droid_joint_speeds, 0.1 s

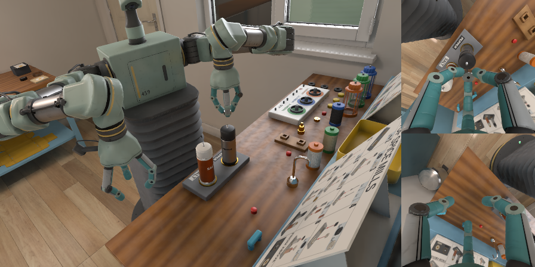R joints 105 44 -89 94 -123 124 71, 515 -260 235, 0 0 -100, -43 90 0, 60, tips 0 -38 146, 33 19 146, -33 19 146. L joints 98 31 -73 117 -125 135 125, 401 117 243, 0 1 -100, 7 100 1, 19, tips 0 17 146, 15 -8 146, -16 -9 146. Torso joints 323. Base. Camera 1023 -326 680, -73 39 -56, 54 84 -11

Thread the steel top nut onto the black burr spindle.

[0.00, 0.00, 0.00, 0.00, 0.00, 0.00, 0.00, 0.57, 0.000, 0.000, 0.000, 0.000, 0.000, 0.000, 0.000, 0.000, 0.000, -0.01, 0.00, -0.01, 0.00, -0.01, -0.01, 0.00, 0.97, 0.000, 0.000, 0.000, 0.000, 0.000, 0.000, 0.000, 0.000, 0.000, 0.000, 0.000, 0.000, 0.00]
